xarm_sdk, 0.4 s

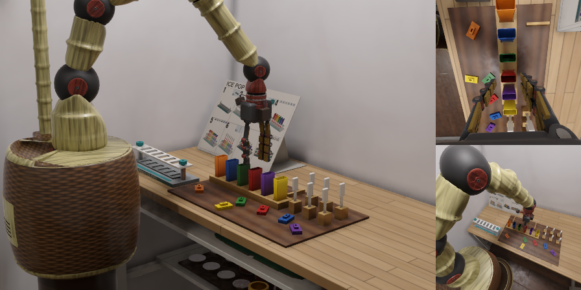R 561 -106 138, 0 0 -100, 97 24 0, 61. Base. Camera -406 -1923 767, 40 87 -28, 91 -42 0
arm.set_servo_cartesian([561.1, -105.8, 137.8, 179.8, 0.0, 103.7])
arm.set_gripper_position(390)
base.move(0.0, 0.0, 0.0)

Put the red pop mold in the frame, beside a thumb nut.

arm.set_servo_cartesian([560.9, -105.4, 129.5, 179.8, 0.0, 103.7])
